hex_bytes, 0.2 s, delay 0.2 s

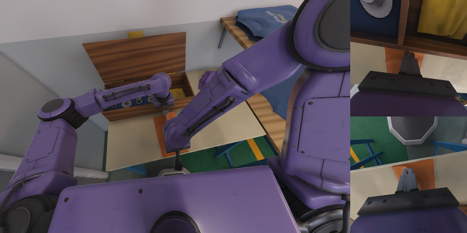R 11 552 140, 3 100 1, -98 3 -22, 2. L -53 550 347, 2 100 0, 98 -2 22, 2. Base. Head -6 60. Camera 609, 0 87 50, 100 0 0

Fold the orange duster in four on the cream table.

80487487D7EE8047FEFFF7FE78987E80A7F9801FFF800800800800800
